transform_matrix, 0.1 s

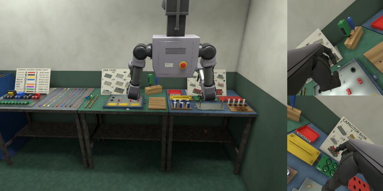R 460 -311 1007, 0 0 -100, 100 0 0, 71, tips 15 -12 123, 26 105 125, 5 43 75, -11 40 66, -27 38 60. L 461 308 1006, 0 1 -100, -100 0 0, 9, tips 15 -29 108, 22 -63 110, 5 -44 74, -11 -40 66, -27 -38 60. Base. Camera -1224 121 1599, 91 6 -40, 6 -100 -1
right matrix: 0.004 1.000 -0.003 0.460 1.000 -0.004 -0.003 -0.311 -0.003 -0.003 -1.000 1.007; gripper: 0.071; thumb: 0.015 -0.012 0.123; index: 0.026 0.105 0.125; middle: 0.005 0.043 0.075; ring: -0.011 0.040 0.066; little: -0.027 0.038 0.060
left matrix: -0.002 -1.000 -0.004 0.461 -1.000 0.002 0.006 0.308 -0.006 0.004 -1.000 1.006; gripper: 0.009; thumb: 0.015 -0.029 0.108; index: 0.022 -0.063 0.110; middle: 0.005 -0.044 0.074; ring: -0.011 -0.040 0.066; little: -0.027 -0.038 0.060
base: 0.000 0.000 0.000

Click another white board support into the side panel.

right matrix: 0.004 1.000 -0.003 0.460 1.000 -0.004 -0.002 -0.309 -0.002 -0.003 -1.000 1.006; index: 0.026 0.104 0.125; middle: 0.005 0.043 0.074; ring: -0.011 0.040 0.067
left matrix: -0.002 -1.000 -0.004 0.461 -1.000 0.002 0.007 0.310 -0.007 0.004 -1.000 1.007; thumb: 0.015 -0.030 0.108; middle: 0.005 -0.043 0.073; ring: -0.011 -0.040 0.065; little: -0.027 -0.038 0.059
base: -0.003 0.020 -0.007
